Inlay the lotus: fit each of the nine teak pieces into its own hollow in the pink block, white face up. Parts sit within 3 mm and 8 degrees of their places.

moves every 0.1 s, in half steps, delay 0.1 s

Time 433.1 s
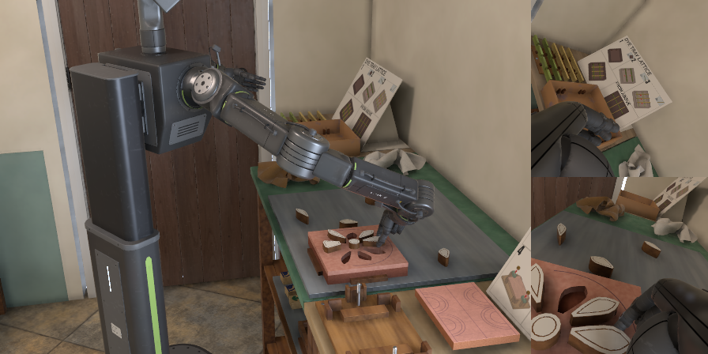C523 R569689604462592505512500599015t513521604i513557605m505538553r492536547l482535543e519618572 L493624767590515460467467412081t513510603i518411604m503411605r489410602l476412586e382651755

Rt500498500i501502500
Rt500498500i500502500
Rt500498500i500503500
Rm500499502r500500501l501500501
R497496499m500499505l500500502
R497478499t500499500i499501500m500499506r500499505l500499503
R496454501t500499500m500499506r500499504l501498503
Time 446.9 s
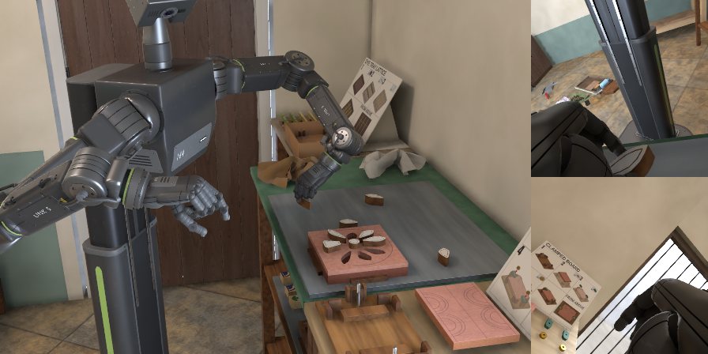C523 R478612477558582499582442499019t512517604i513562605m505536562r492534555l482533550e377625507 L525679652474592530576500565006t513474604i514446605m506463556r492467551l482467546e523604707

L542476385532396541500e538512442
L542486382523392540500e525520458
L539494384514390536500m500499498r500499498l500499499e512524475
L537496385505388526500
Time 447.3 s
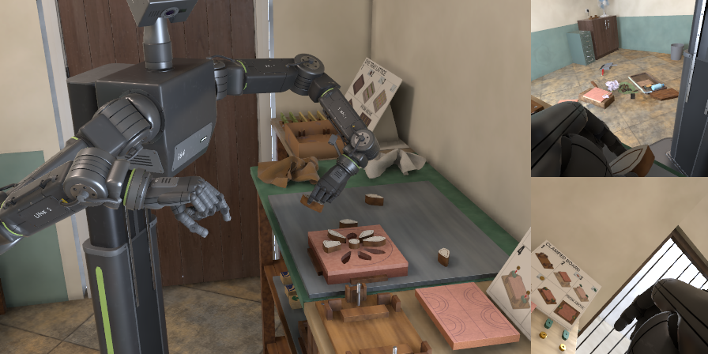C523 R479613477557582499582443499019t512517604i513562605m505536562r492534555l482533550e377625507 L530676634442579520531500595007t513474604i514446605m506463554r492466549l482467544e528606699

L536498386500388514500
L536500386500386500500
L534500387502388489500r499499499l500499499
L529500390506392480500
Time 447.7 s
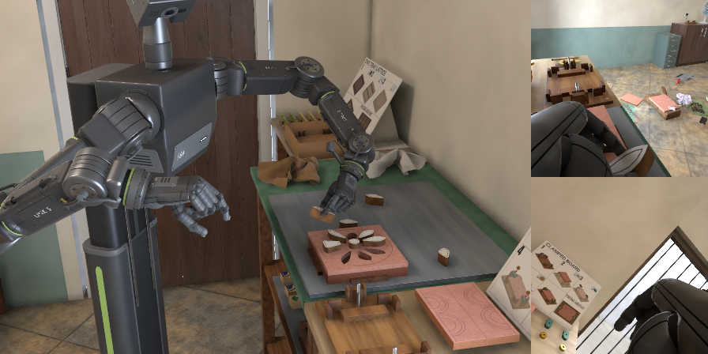C523 R478612477557582499582443499019t512517604i513562605m505536562r492534555l482533550e377625507 L535676617435576489481498598007t513474604i514446605m506462552r492466548l482466544e527607700

L520496392508400476500
L518490407505416475500e552366382
L518488436506436477500e541392395
L516496466511454481500e523434425
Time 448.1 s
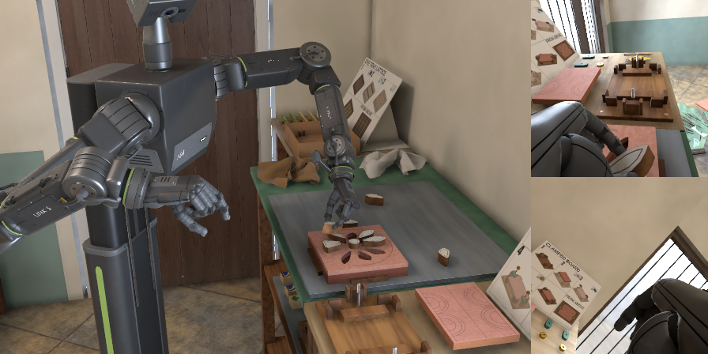C523 R478612477557582499582443499019t512517604i513562605m505536562r492534555l482533550e377625507 L539676599455582465437499578007t513474604i514446605m506462552r491465547l482465543e532596692

L512504482516466485500e514466448
L507508486517472489500
L505506482513474491500
L505502478512476492500e510490453
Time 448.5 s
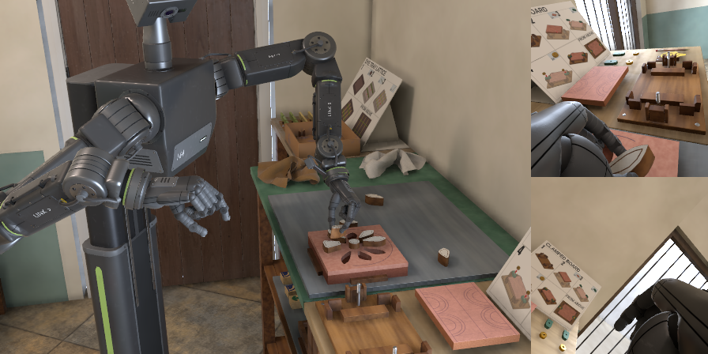C523 R478612477557582499582443499019t512517604i513562605m505536562r492534555l482533550e377625507 L541676595469588463423500564007t513474604i514446605m506462552r491465547l482465543e535587682

L504502473511476491500t502490497r500499500e510496453
L504500473509476492500e509500458
L505506471511472491500e511506450
L507516467515468490500e512520437
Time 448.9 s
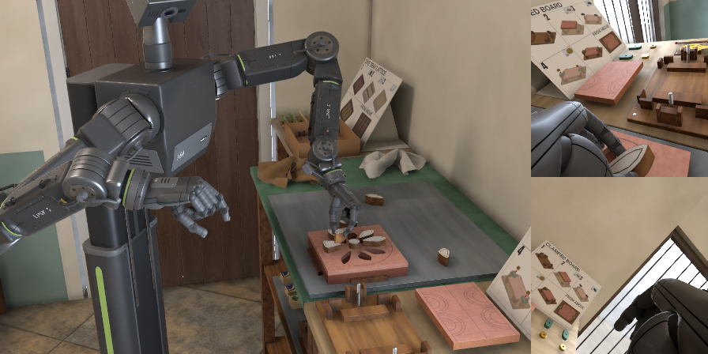C523 R478613476557582499582443499019t512517604i513562605m505536562r492534555l482533550e377625507 L543677591477591465415500553007t513474604i514446605m506462552r491464547l482465543e536586675

L504524469513470491500e511528440
L502528477e509534458
L501522490505490497500e505530482
hold
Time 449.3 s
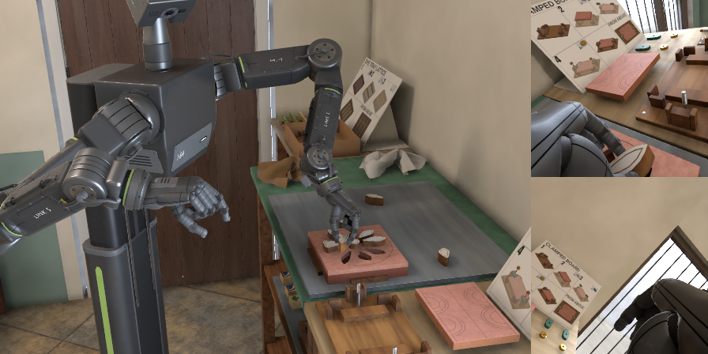C523 R478613476557582500582443499019t512517604i513562605m505536562r492534555l482533550e377625507 L544680586486594468409500541007t513474604i514446605m506462552r491464547l482465543e538589666

hold
hold
hold
hold
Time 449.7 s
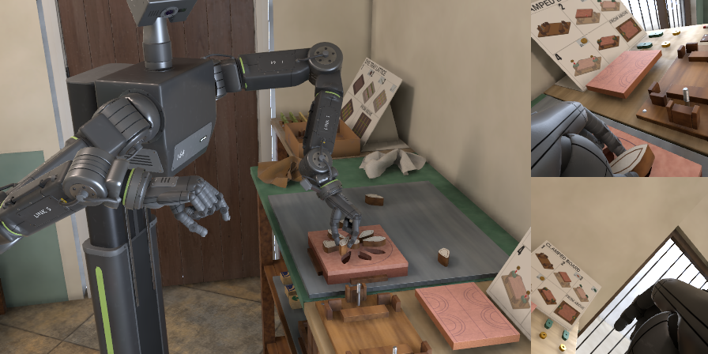C523 R478612477557582499582443499019t512517604i513562605m505536562r492534555l482533550e377625507 L544682586486594469408500540007t513474604i514446605m506462552r491464547l482465543e538592666

hold
hold
L496498505
hold
hold
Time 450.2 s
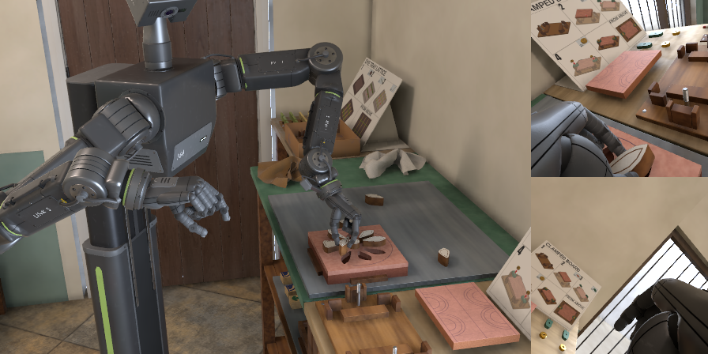C523 R478612477557582499582443499019t512517604i513562605m505536562r492534555l482533550e377625507 L544682586486594469408500540007t513474604i514446605m506462552r491464547l482465543e538592666

hold
L499500503
L506508506500496500500
L511516510e500522512
L510520508e500532512
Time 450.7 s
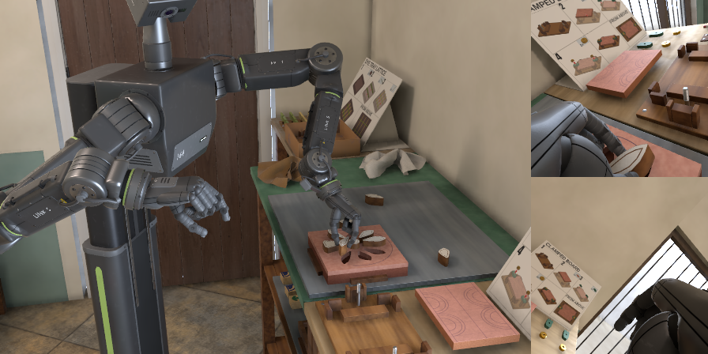C523 R478613477557582500582443499019t512517604i513562605m505536562r492534555l482533550e377625507 L544682587486594469408500539007t513474604i514446605m506462552r491464547l482465543e538592666

L507522507500496500500e500534512
Le500526507
hold
hold
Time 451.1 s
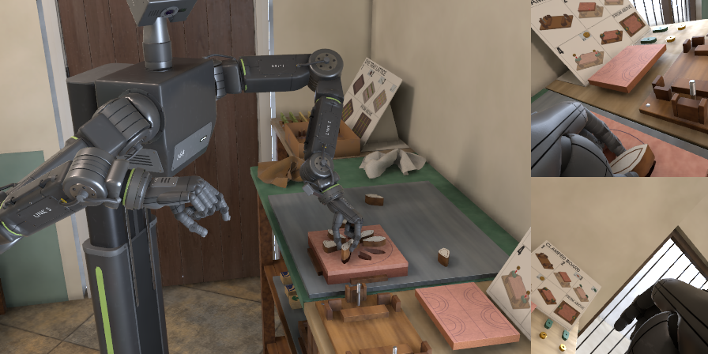C523 R478612477557582499582443499019t512517604i513562605m505536562r492534555l482533550e377625507 L545685588487594469407500538007t513474604i514446605m506462552r491464547l482465543e538596668

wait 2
L498500501
Le501508504
L498502501500502500500
L499506503e498520508
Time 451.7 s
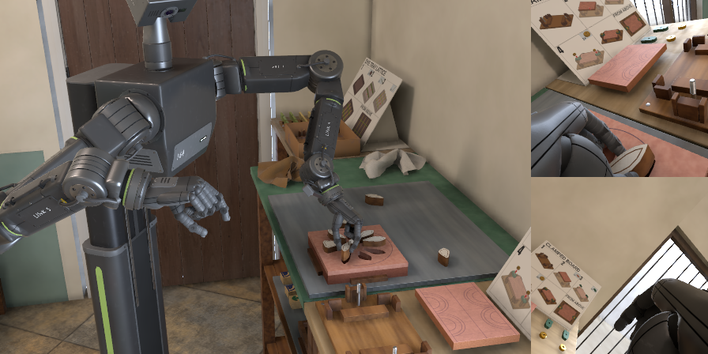C523 R478613477557582499582443499019t512517604i513562605m505536562r492534555l482533550e377625507 L545686587487594469407500538007t513474604i514446605m506462552r491464547l482465543e538598669

L501508504e498524511
L500508507t502490497i500509497e496528517
L502506506502500499500e497524514
L499508503503500498500e498520501
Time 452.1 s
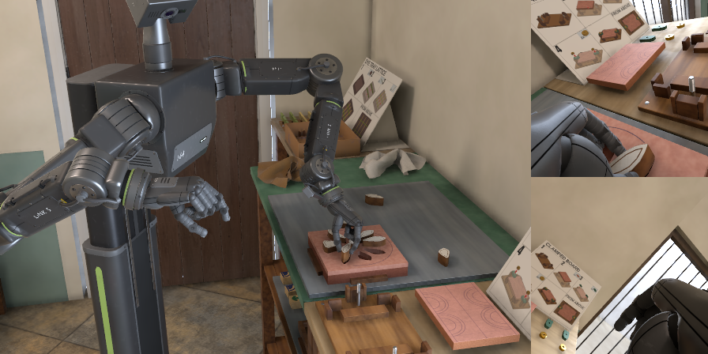C523 R478612477557582500582443499019t512517604i513562605m505536562r492534555l482533550e377625507 L545687587487594469408500538007t513474604i513446605m506462552r491464547l482465543e538600670

L498510501508500497500e500514493
L497512499509500496500e500518486
L496512498509500496500e501512487
Le501510490
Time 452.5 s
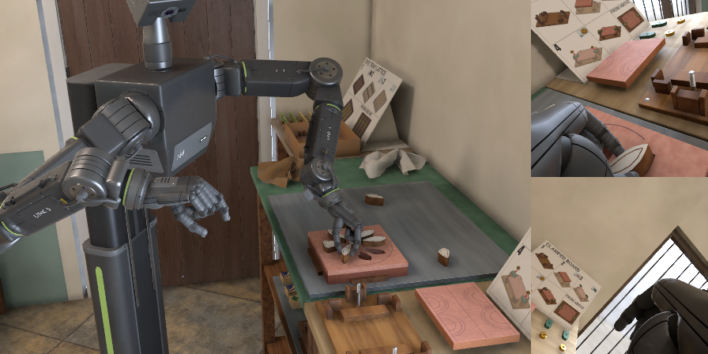C523 R478613477558582500582442499019t512517604i513562605m505536562r492534555l482533550e377625507 L545689588488595473408499538007t514474604i513446605m506462552r491464547l482465543e538604670

hold
hold
hold
Lt501493498i501507498
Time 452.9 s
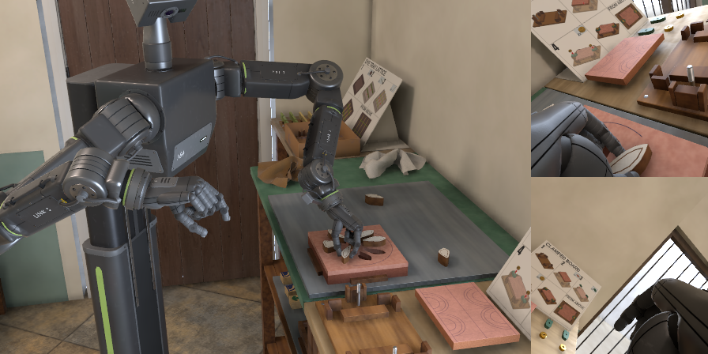C523 R478612477557582499582443499019t512517604i513562605m505536562r492534555l482533550e377625507 L545689587489596475408499538007t514474604i513446605m506462552r491464547l482465543e538604669

Lt500497500i500502500
Lt500501500i500499500
Lt500501500i500499500
Lt500502500i500498500
Lt500502500i500498500
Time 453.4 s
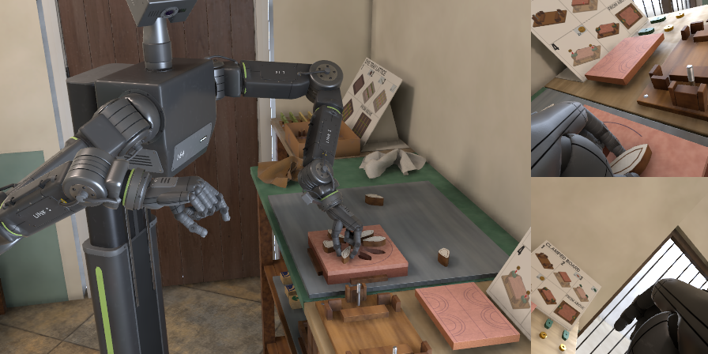C523 R478613477557582499582443499019t512517604i513562605m505536562r492534555l482533550e377625507 L545689587489596475408499538009t513475604i513445605m506462552r491464547l482465543e538604669

Lt500506500i500495500m500500502r500501501l500500501
Lt500507500m500501505r500502503
Li500496500m500502506r500501505l500502504
Lt499503500m500501506l501503504
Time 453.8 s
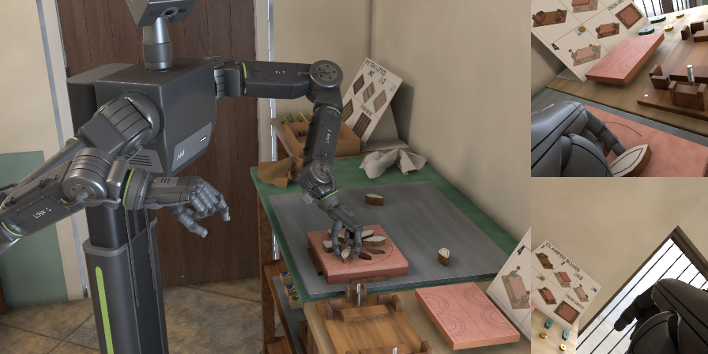C523 R478613477557582499582443499019t512517604i513562605m505536562r492534555l482533550e377625507 L545689587489596475408499538017t513481604i513440605m506463556r491466549l481465544e538604669

L499496503m500500505r500500502l501502504
L499478503r500500502l501500503e499496513
L501458504500498500500t500501500e498488523
L517450511500494500500m500500501r500500502l500500502e497484528
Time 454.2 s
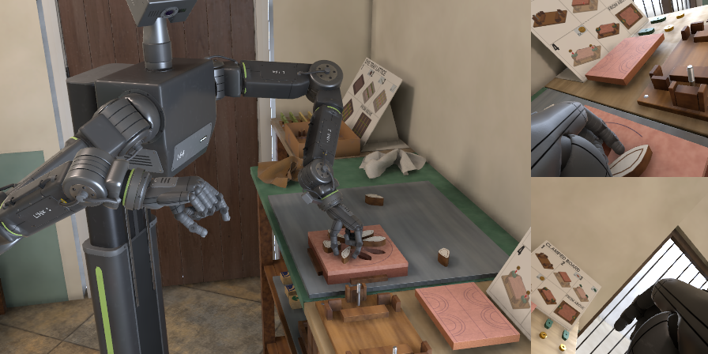C523 R478613477557582500582443499019t512517604i513562605m505536562r492534555l482533550e377625507 L545689587489596475408499538019t513483604i513439605m506464561r491466552l482467548e538604669

L540452517498488501500r500500502e496480531
L580464531496478501500e495480529
L617476543494468502500e495482532
L643486555491460501500r500500501e494492528
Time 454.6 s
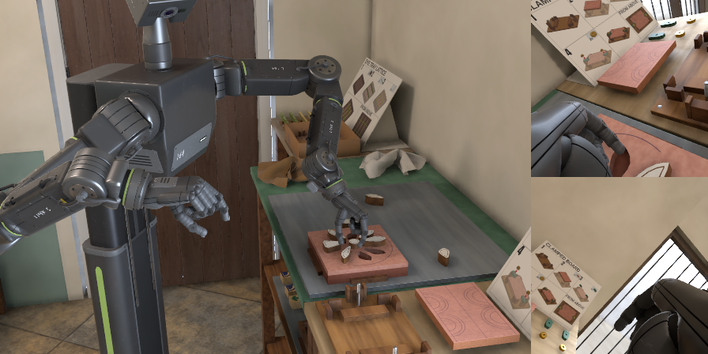C523 R478613477558582500582442499019t512517604i513562605m505536562r492534555l482533550e377625507 L550682589490596474406499534020t513483604i513438605m506464562r492466555l482467550e537601674

L658492559491456501500e496498519
L662496562490454499500e499504506
L663500563490454499500
L662502562490454499500
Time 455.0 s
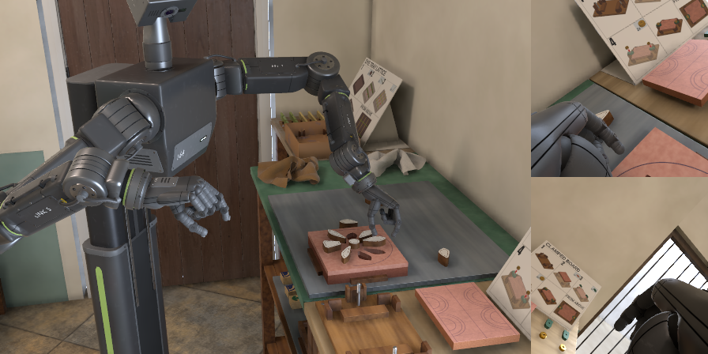C523 R478612477557582499582443499019t512517604i513562605m505536562r492534555l482533550e377625507 L573680597495595468401499513020t513483604i513438605m506464562r492466555l482467550e537600678

L656508561491456497500
L631516551493462497500
L600522540495470496500e505530463
L560518526e503518472
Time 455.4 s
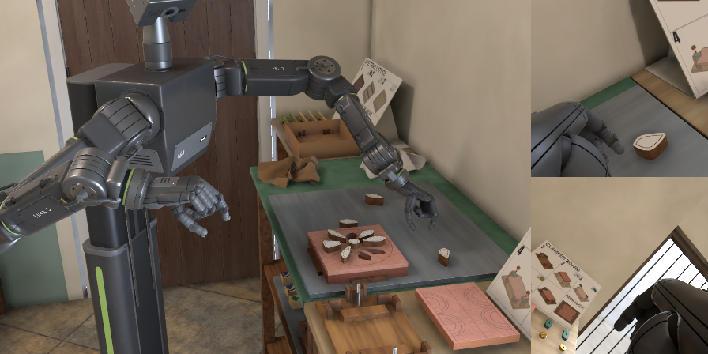C523 R478612477557582499582443499019t512517604i513562605m505536562r492534555l482533550e377625507 L597682605503593463401499490020t513483604i513438605m506464562r492466555l482467550e537603675

L530512514498490497500
hold
hold
hold
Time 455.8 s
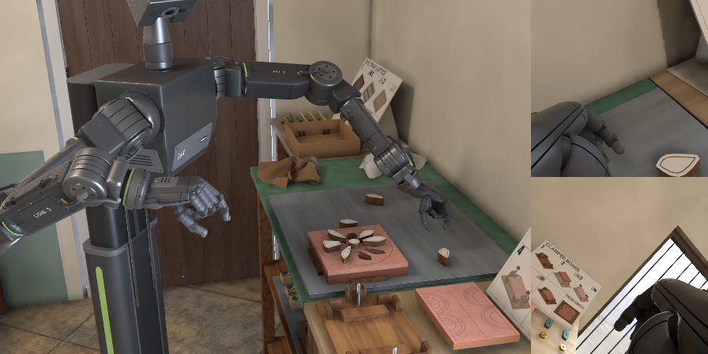C523 R478612477557582499582443499019t512517604i513562605m505536562r492534555l482533550e377625507 L605684608507592462402500482020t513483604i513438605m506464562r492466555l482467550e538605672

hold
L503518475t500504500i500496500
L508536450
L509552437
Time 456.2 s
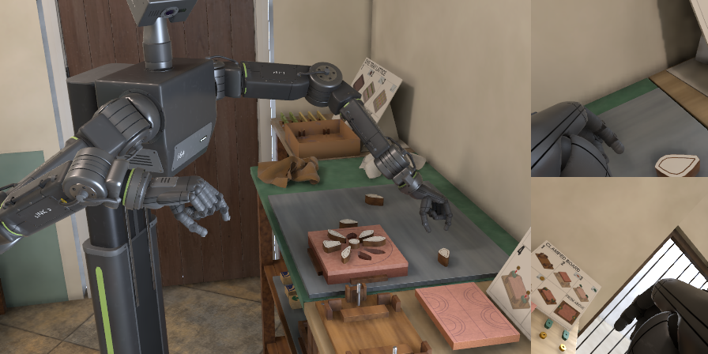C523 R478612477557582499582443499019t512517604i513562605m505536562r492534555l482533550e377625507 L605685607507592462402500482022t513485604i513437605m506464562r492466555l482467550e538606671

L510556439
L506548458
L504538476
hold
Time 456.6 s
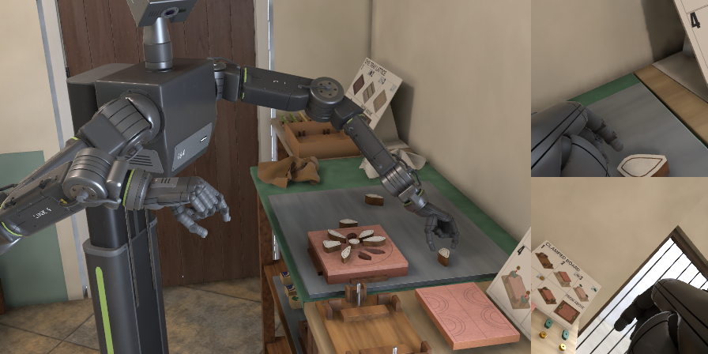C523 R478613476557582500582443499019t512517604i513562605m505536562r492534555l482533550e377625507 L607694598507592462402500482026t513487604i513435605m506464562r492466555l482467550e537613660

L499512498
hold
L498500501500500500500
hold
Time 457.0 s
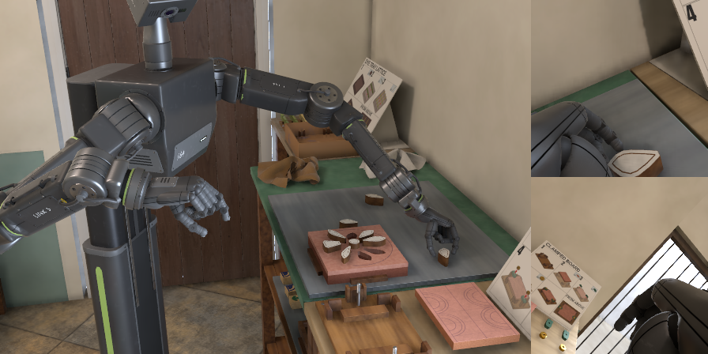C523 R478612477557582499582443499019t512517604i513562605m505536562r492534555l482533550e377625507 L607696597507592462402500482026t513487604i513435605m506464562r492466555l482467550e537616657

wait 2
Lt500497500i500502500
Lt500491500i500508500
Lt500488500i500512500
Lt500498500i500502500
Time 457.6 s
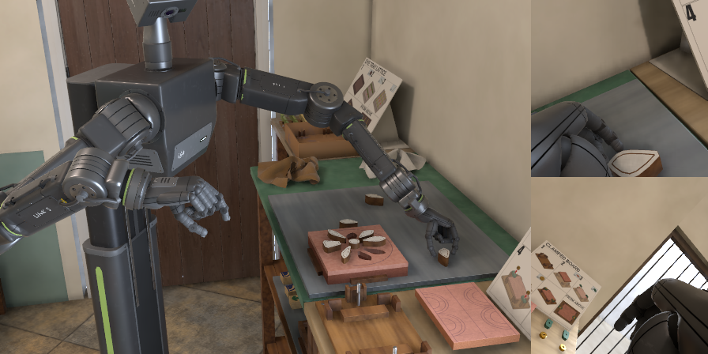C523 R478612477557582499582443499019t512517604i513562605m505536562r492534555l482533550e377625507 L607696597507592462402500482022t513484604i513437605m506464562r492466555l482467550e537616657

Lt501495499i501504499m500500499r500500499l500500499
Lt501491498i502508498m500500497r500500497l501500498
L499494503t501488498i501511498
L499474503m500500497l501499498
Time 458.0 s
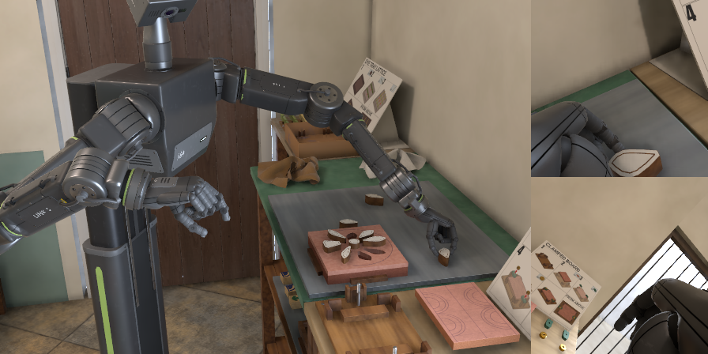C523 R478613477557582499582443499019t512517604i513562605m505536562r492534555l482533550e377625507 L607696597507592462402500482014t513479604i513442605m506464561r492466554l482467549e537616657

L496450505i501510498m500500497r500500498l501500498e510460515
L479426509r500500498
L458418516500502500500m500500497r500500498l500500498
L423426529503502501500t500490497i501511497r500500498l500500498
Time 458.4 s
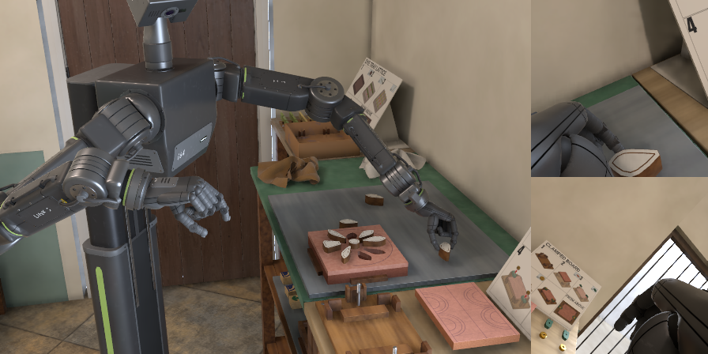C523 R478613477557582500582443499019t512517604i513562605m505536562r492534555l482533550e377625507 L607690597507592462402500482013t513478604i513442605m506464557r492466552l483467547e538611659

L390444540e496448596
L365462549504504499500m500500498r500500498l500500498e487460604
L353476553506504501500e483472595
L347488554506504501500e478484588
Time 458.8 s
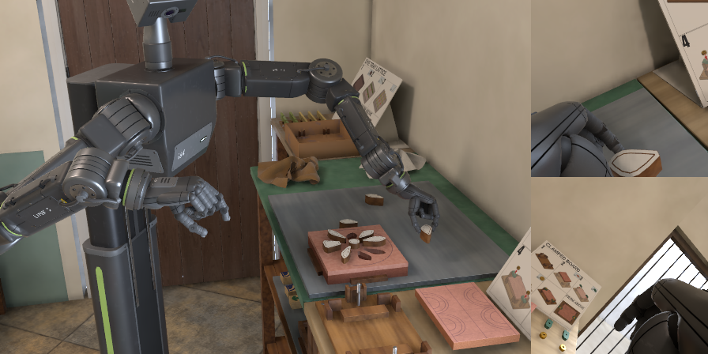C523 R478612477558582500582442499019t512517604i513562605m505536562r492534555l482533550e377625507 L593681602507593464402501483013t512478604i512443605m506464555r492466550l482467545e538603673

L344494554506504501500i502510498m500499499r500499499l500499499e476494580
L346500553e476498573
L350502552504504502500e476506559
L375506543504504502500
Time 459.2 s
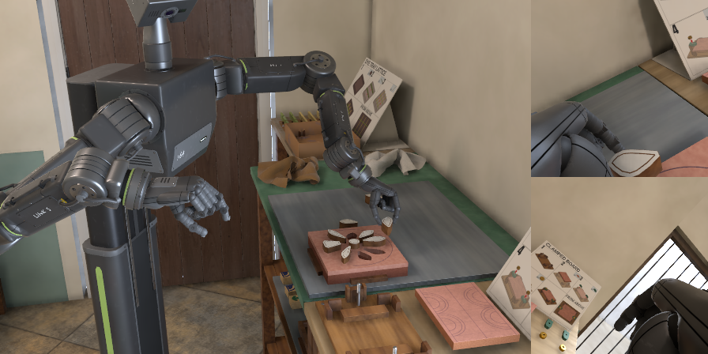C523 R478612477558582500582442499019t512517604i513562605m505536562r492534555l482533550e377625507 L568679611507594467401502485013t512478604i513442605m506463553r492465548l482466543e533601689

L403512534r500499499l500499500
L440522522
L468530514
L487530506e495532503
